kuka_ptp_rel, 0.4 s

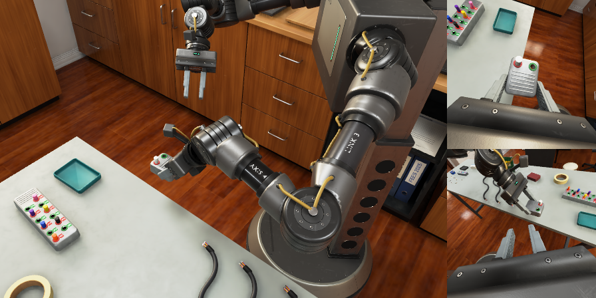R joints 67 11 -55 100 -70 -10 -107, 497 110 257, 3 79 -61, 100 -1 4, 30. L joints 50 57 -52 118 -61 -26 -84, 546 277 136, 53 -36 -77, -56 -83 0, 58. Torso joints 757. Camera 417 975 864, -1 -73 -68, -100 -2 3

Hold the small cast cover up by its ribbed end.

R: PTP_REL {A1 5.53, A2 -8.74, A3 -9.40, A4 -12.32, A5 0.19, A6 -2.14, A7 3.94}
L: PTP_REL {A1 0.53, A2 -0.58, A3 -1.10, A4 8.89, A5 -2.87, A6 2.69, A7 -0.53}
L: GRIP(48.3)
SET_torso({t1 -0.9})
